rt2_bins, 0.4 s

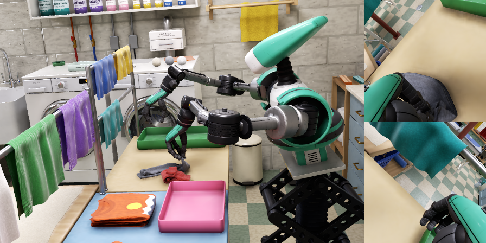R 587 -200 160, 0 1 -100, 100 10 0, 33, tips 15 23 124, 21 71 125, 4 71 125, -13 71 121, -27 73 109. L 475 7 72, -20 7 -98, -92 32 21, 0, tips 14 -42 125, 19 -49 125, 5 -51 126, -13 -47 122, -28 -49 110. Base. Camera 369 1550 675, 6 -96 -29, -100 -4 -8

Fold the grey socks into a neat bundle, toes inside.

0 128 128 128 128 128 128 167 128 128 128 128 128 128 128 128 128 128 128 128 128 128 128 145 122 119 134 143 146 255 128 128 128 128 128 128 128 128 128 128 128 128 128 128 128 128 128 128
